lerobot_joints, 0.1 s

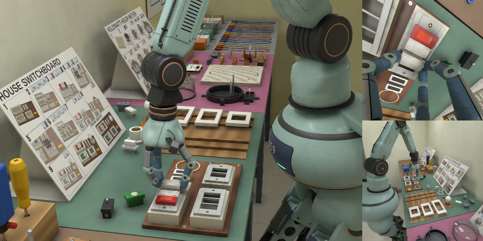R joints -18 28 119 -2 22 44, 407 145 69, 7 5 -100, 91 -42 4, 31, tips 0 -49 147, 8 6 148, -9 6 147. Torso joints 285. Base. Camera 548 1079 611, -18 -90 -39, -98 21 -3
{"j1.pos": -18.0, "j2.pos": 28.2, "j3.pos": 118.6, "j4.pos": -2.1, "j5.pos": 21.6, "j6.pos": 44.3, "grip.pos": 22, "thumb_x.pos": 0.0, "thumb_y.pos": -49.2, "thumb_z.pos": 146.5, "index_x.pos": 8.0, "index_y.pos": 6.2, "index_z.pos": 147.7, "middle_x.pos": -9.2, "middle_y.pos": 6.1, "middle_z.pos": 146.8, "t1.pos": 284.6, "forward.pos": 0.0, "left.pos": 0.0, "turn_left.pos": 0.0}

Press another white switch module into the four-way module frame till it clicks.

{"j1.pos": -17.9, "j2.pos": 28.9, "j3.pos": 118.6, "j4.pos": -2.2, "j5.pos": 20.9, "j6.pos": 44.3, "grip.pos": 12, "thumb_x.pos": 0.0, "thumb_y.pos": -37.9, "thumb_z.pos": 145.4, "index_x.pos": 6.6, "index_y.pos": -0.2, "index_z.pos": 145.9, "middle_x.pos": -6.9, "middle_y.pos": -1.1, "middle_z.pos": 144.2, "t1.pos": 284.6, "forward.pos": 0.0, "left.pos": -0.1, "turn_left.pos": 0.0}
